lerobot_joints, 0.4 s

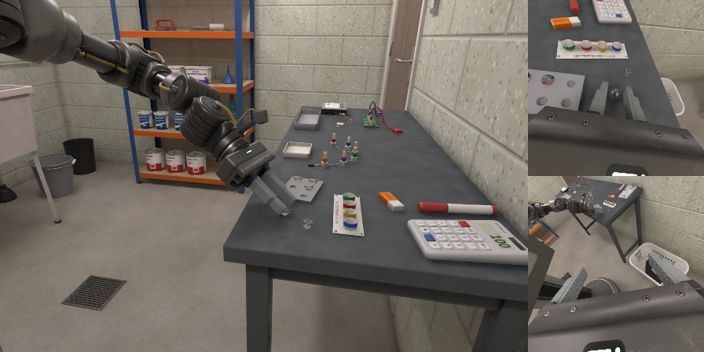R joints 94 31 -67 96 -63 34 -102, 512 -28 314, -18 81 -56, 98 15 -10, 110. L joints 115 138 -128 128 -23 -33 -101, 284 636 24, 71 37 -60, 46 -89 0, 28. Torso joints 675. Camera 720 305 298, -77 51 -38, 55 84 1
{"right_j1.pos": 94.1, "right_j2.pos": 30.9, "right_j3.pos": -66.5, "right_j4.pos": 95.7, "right_j5.pos": -62.9, "right_j6.pos": 34.5, "right_j7.pos": -101.7, "right_grip.pos": 100, "left_j1.pos": 114.8, "left_j2.pos": 138.0, "left_j3.pos": -128.0, "left_j4.pos": 128.2, "left_j5.pos": -23.2, "left_j6.pos": -33.2, "left_j7.pos": -101.0, "left_grip.pos": 26, "t1.pos": 675.2}

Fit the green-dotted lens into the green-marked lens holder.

{"right_j1.pos": 94.1, "right_j2.pos": 30.9, "right_j3.pos": -66.5, "right_j4.pos": 95.7, "right_j5.pos": -62.9, "right_j6.pos": 34.5, "right_j7.pos": -101.7, "right_grip.pos": 100, "left_j1.pos": 114.2, "left_j2.pos": 137.6, "left_j3.pos": -128.6, "left_j4.pos": 128.1, "left_j5.pos": -21.8, "left_j6.pos": -33.0, "left_j7.pos": -101.2, "left_grip.pos": 26, "t1.pos": 674.7}
